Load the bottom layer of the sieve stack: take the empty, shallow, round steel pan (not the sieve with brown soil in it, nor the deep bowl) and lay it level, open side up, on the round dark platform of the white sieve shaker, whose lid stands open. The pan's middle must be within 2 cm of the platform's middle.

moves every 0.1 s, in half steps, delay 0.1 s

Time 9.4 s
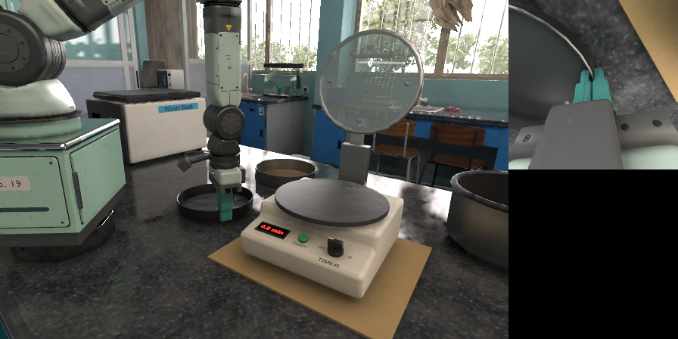C518 R481583419498600504539504408005e473444412

R501444503506500502500
R500450500
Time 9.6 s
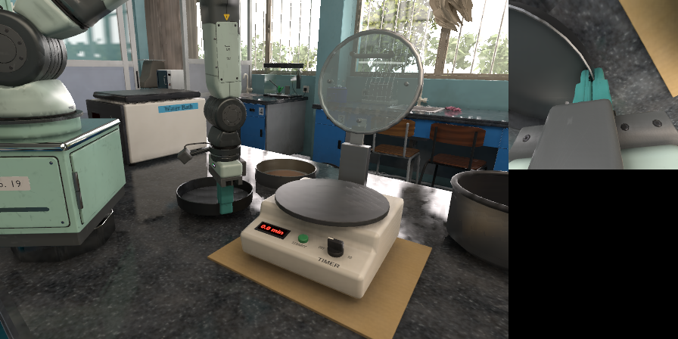C518 R481578420498600506540506409005e471441408

R500464500
R500482500
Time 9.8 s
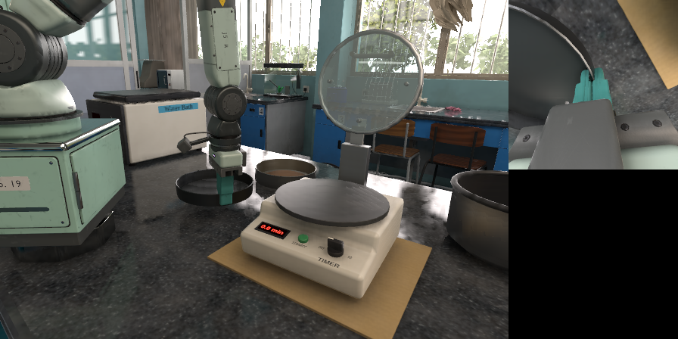C518 R481573420497600506540507408005e468436405

hold
hold
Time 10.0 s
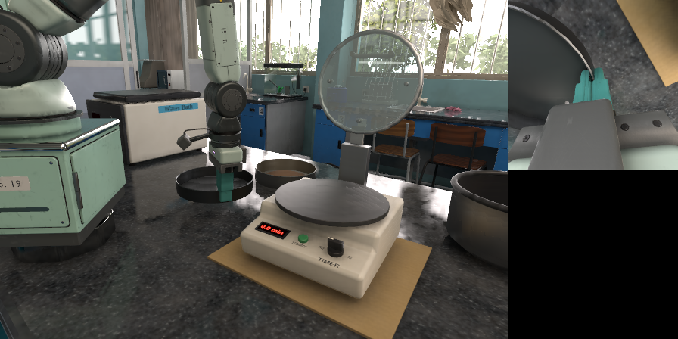C518 R481572420497600506540507408005e467434405

hold
R511478498
R524454491504500501500
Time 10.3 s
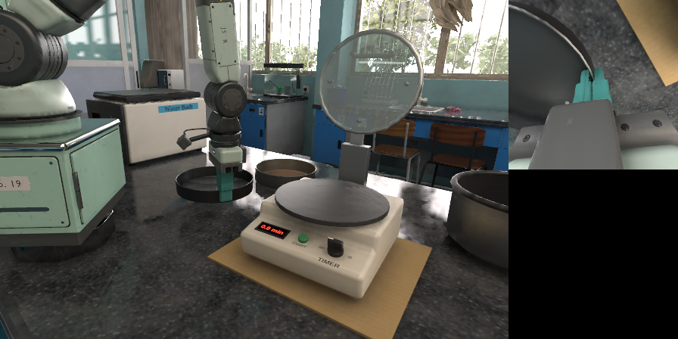C518 R481571420497600506540507408005e467434405

R538434475
R547426457
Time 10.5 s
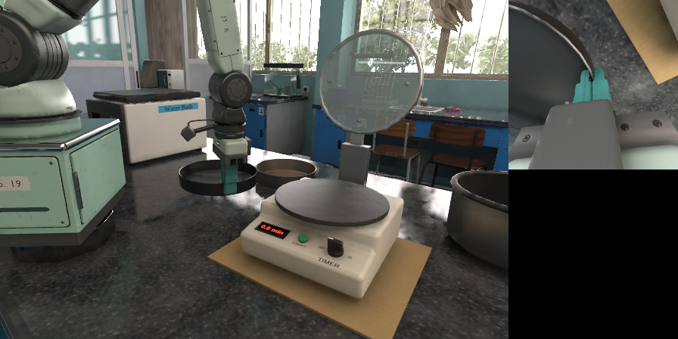C518 R486563417497600507540508409005e463428397

R552430442
R552442429500502500500
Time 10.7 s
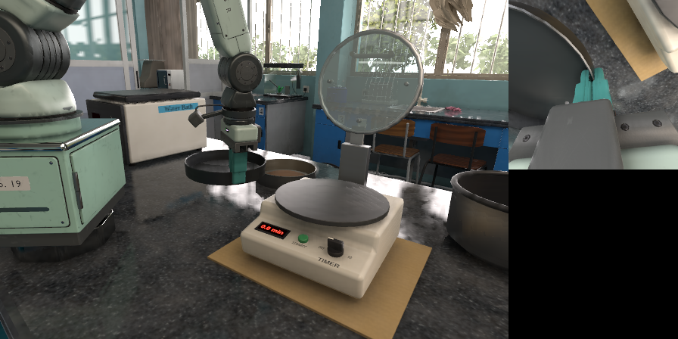C518 R490557413497600507540508409005e460426394

R559454421
R562466420
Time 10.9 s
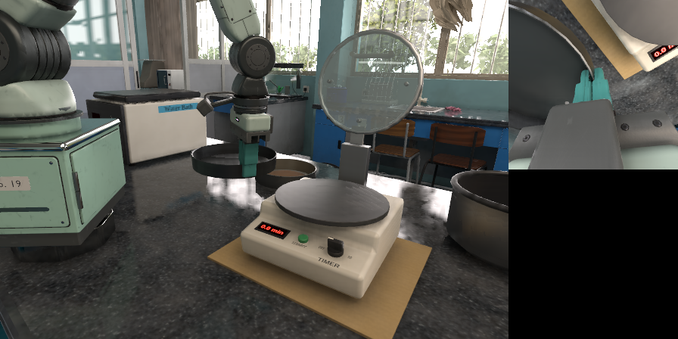C518 R496551404497600507539508408005e457423387

R568476420
R575486424
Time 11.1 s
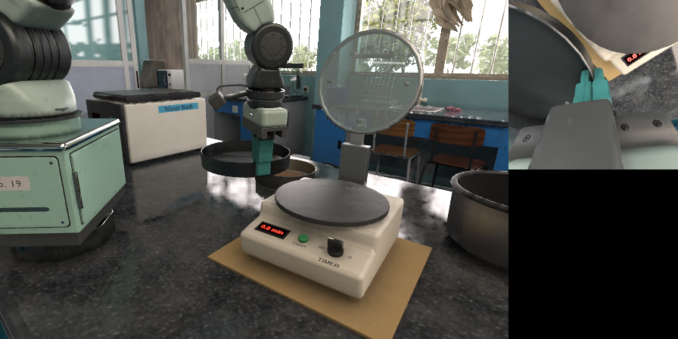C518 R503547395497600507539508408005e457424381

R579494430
R584500436
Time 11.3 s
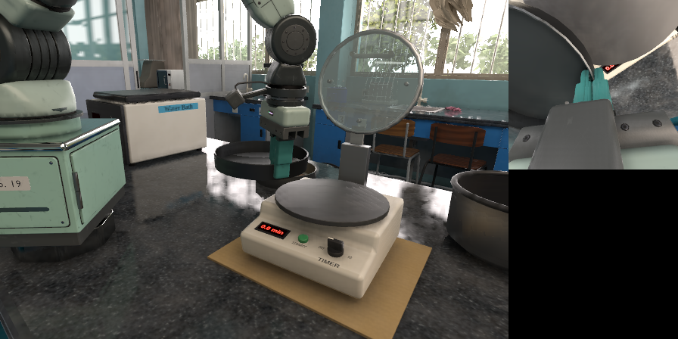C518 R512546387497600507539508408005e459427376

R590508440
R590516447
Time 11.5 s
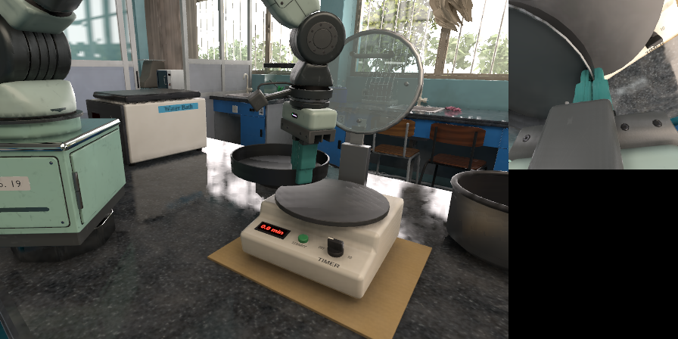C518 R521547380497600507539508408005e462431372

R585522457
R578528465
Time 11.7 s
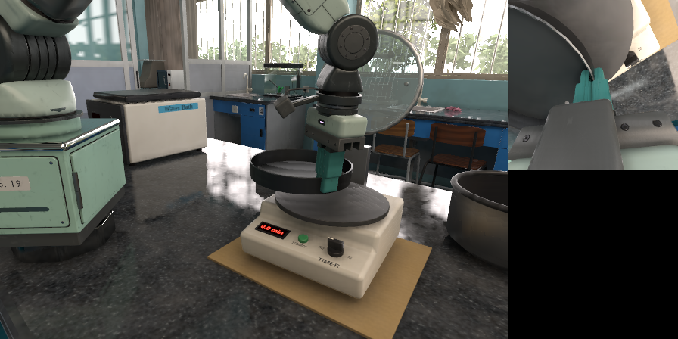C518 R531549374496600507539508408005e467438369

R556528479
R534526488
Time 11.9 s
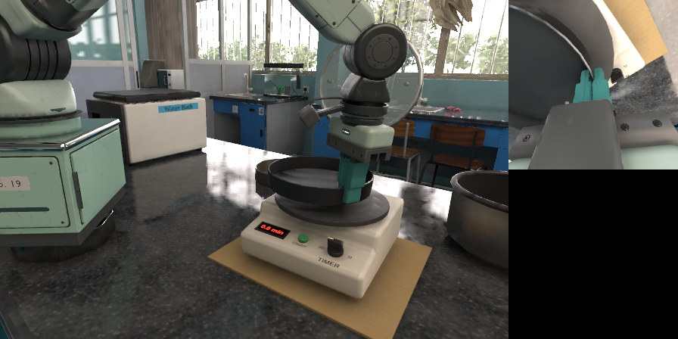C518 R539552371497600507539508408005e472446368

R518522496
R509518499
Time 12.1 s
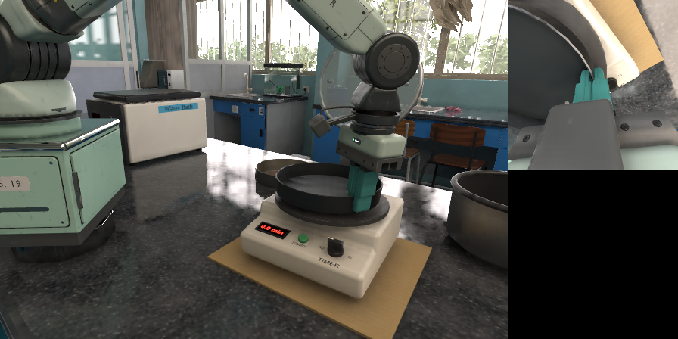C518 R542555370497600507539507408005e475451368

R504510501
R499502502500500500500
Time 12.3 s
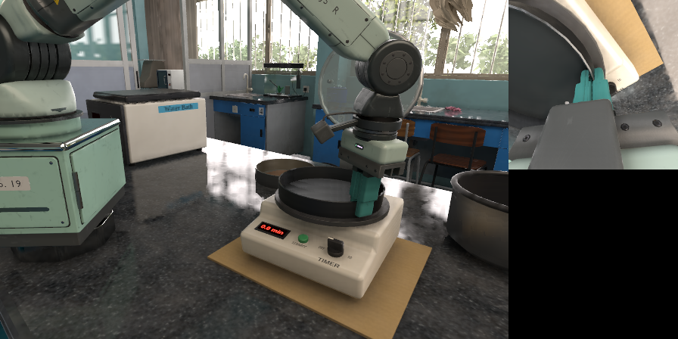C518 R543556370497600507539507408005e476453367

hold
hold
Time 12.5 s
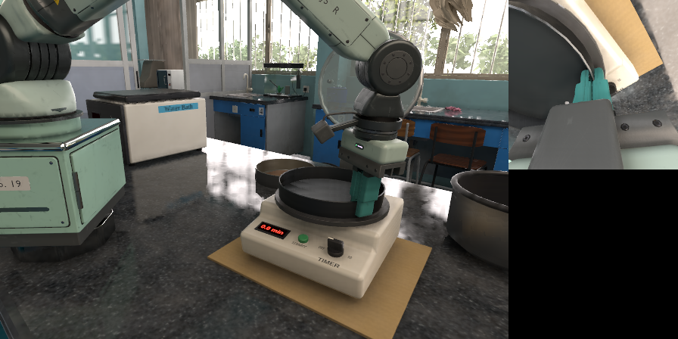C518 R543556370497600506539507408005e476453368

R500498500
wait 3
R500500500500500500525
hold
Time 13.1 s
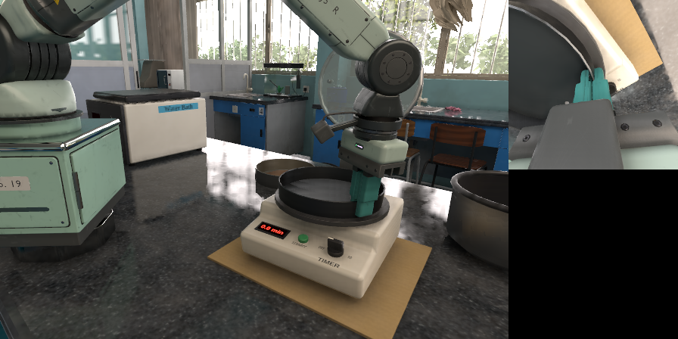C518 R543556370497600506539507408005e476453368

hold
hold
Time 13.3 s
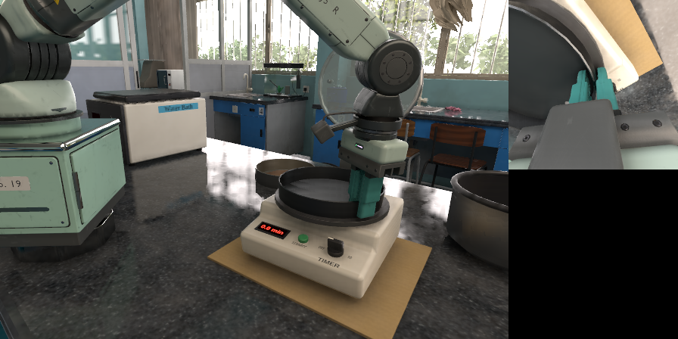C518 R543556370497600506539507408028e476453368

hold
hold
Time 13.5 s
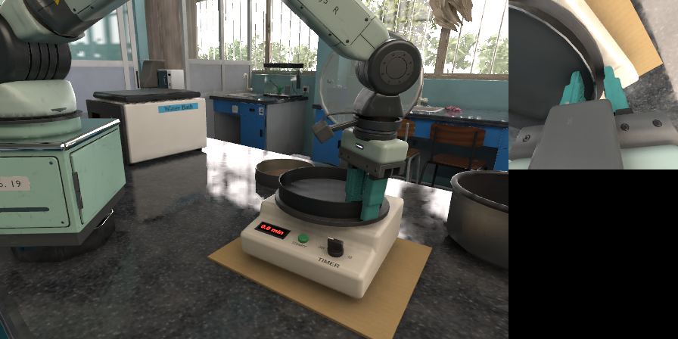C518 R543556370497600506539507408030e476453368

R500500500500500500520
R500488500498500499500
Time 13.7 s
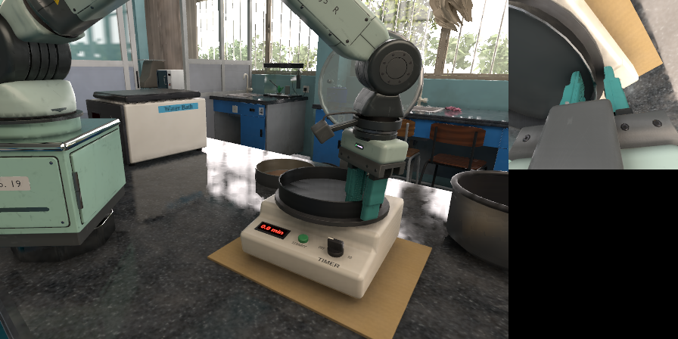C518 R543556370497600506539507408037e476453368

R500470500496500499528
R499444497496500499500
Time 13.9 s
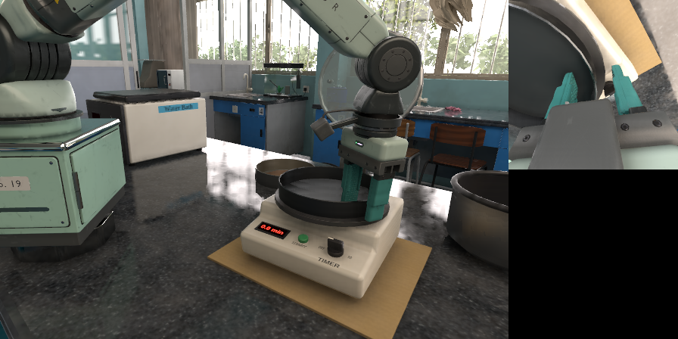C518 R543554370498600505539506408057e476452368

R496422494496500499530
R493412489496500499500
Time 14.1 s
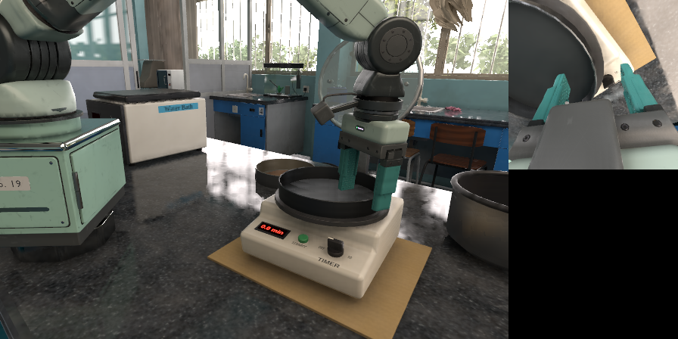C518 R542547370498600504539504408079e474449369

R493416485496500499500
R491436482496500499500
